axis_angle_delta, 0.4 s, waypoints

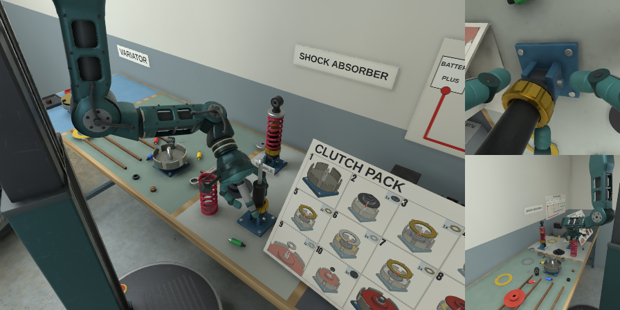R 314 -148 867, 27 -31 -91, 33 92 -21, 67, tips 0 -43 153, 33 19 152, -39 22 153. Base. Camera 4 -621 1442, 38 71 -60, 88 -48 0

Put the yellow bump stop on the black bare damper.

position: 0.0 0.0 0.8; rotation: 0.65 0.16 0.74 0.3; gripper: 7.1; thumb: 0.0 -0.1 -0.1; index: 0.4 0.3 0.0; middle: 0.1 -0.1 0.0
base: 0.0 0.0 0.0
